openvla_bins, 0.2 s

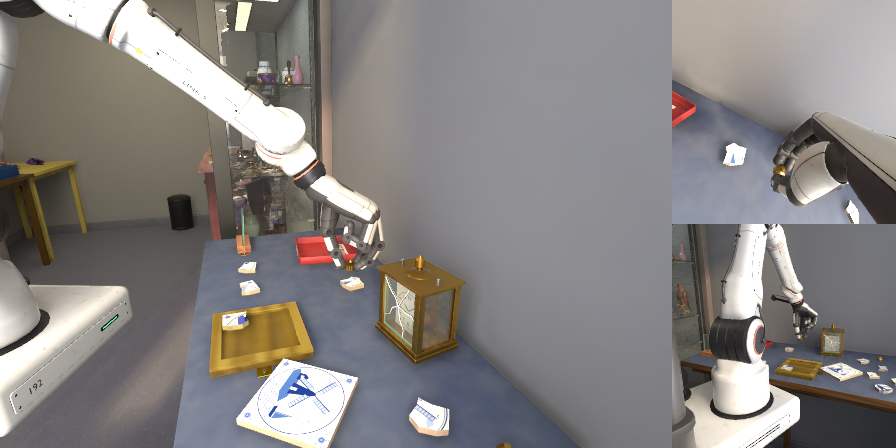R 29 78 738, 0 95 30, 99 -3 10, 14, tips 22 49 176, 34 84 178, 9 84 178, -15 61 80, -31 59 73. Base. Camera 398, -1 -96 -30

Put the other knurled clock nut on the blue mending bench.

126 146 136 129 153 136 1 128 128 128 128 128 128 128 128 128 128 128 128 128 128 128 128 128 128
